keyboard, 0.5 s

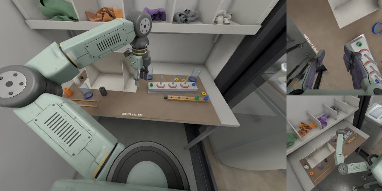R -15 330 401, 0 100 1, 54 -1 84, 52. Base. Head 5 49. Camera 1304, 0 75 66, 100 0 0

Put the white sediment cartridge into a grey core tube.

> a107 f2 s34 q10
